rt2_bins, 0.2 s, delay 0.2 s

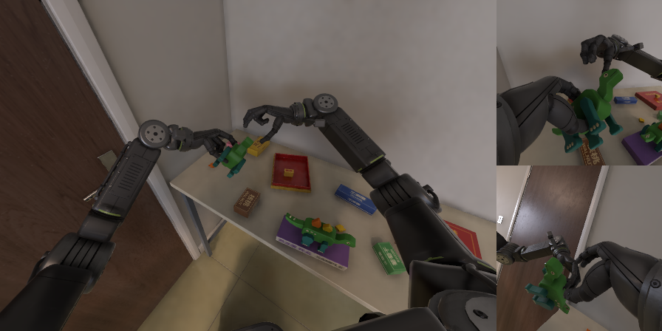R 554 -130 296, -19 76 -63, 39 64 66, 52, tips 13 7 104, 20 72 105, 6 72 105, -8 34 55, -18 33 50. L 545 -53 239, -37 -65 -66, -77 62 -17, 43, tips 12 -12 105, 20 -68 105, 6 -68 106, -8 -27 69, -17 -28 67. Base. Camera 135 -19 587, 70 -15 -70, -21 -98 0

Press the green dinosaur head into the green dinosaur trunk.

0 128 128 128 128 128 129 91 128 128 128 128 128 128 128 128 128 128 128 128 128 128 128 128 128 128 128 128 128 166 128 128 128 128 128 128 128 128 128 128 128 128 128 128 128 128 128 128
